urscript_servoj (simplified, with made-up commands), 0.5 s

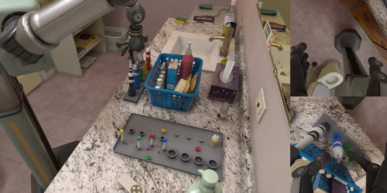R joints 125 31 -121 115 -64 23 76, 476 -136 165, -1 5 -100, -10 99 5, 35, tips 0 -27 145, 23 97 134, 0 26 146, -23 99 133. L joints 159 49 -107 140 -80 56 -91, 301 206 345, 0 0 -100, 0 -100 0, 126, tips 0 76 145, 23 -74 147, 0 -74 147, -23 -74 147. Torso joints 761. Base. Camera 161 -924 670, 32 70 -64, 91 -42 0
right: servoj([2.1808, 0.5415, -2.1078, 2.0139, -1.1191, 0.3976, 1.3273])
right: rq_move(184)
right: set_thumb([0.000, -0.027, 0.145])
right: set_index([0.023, 0.097, 0.134])
right: set_middle([0.000, 0.026, 0.146])
right: set_ring([-0.023, 0.099, 0.133])
left: servoj([2.7745, 0.8601, -1.8729, 2.4432, -1.3911, 0.9734, -1.5890])
left: rq_move(0)
left: set_thumb([0.000, 0.076, 0.145])
left: set_index([0.023, -0.074, 0.147])
left: set_middle([0.000, -0.074, 0.147])
left: set_ring([-0.023, -0.074, 0.147])
set_torso([0.761])
set_base([0.000, 0.000, 0.0000])

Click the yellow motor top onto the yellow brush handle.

right: servoj([2.3246, 0.6359, -2.1366, 1.9630, -1.2225, 0.5161, 1.1951])
right: rq_move(183)
right: set_thumb([0.000, -0.028, 0.144])
right: set_index([0.023, 0.102, 0.129])
right: set_ring([-0.023, 0.103, 0.129])
left: servoj([2.7707, 0.8588, -1.8737, 2.4443, -1.3878, 0.9692, -1.5858])
set_torso([0.762])
set_base([0.000, 0.000, -0.0001])
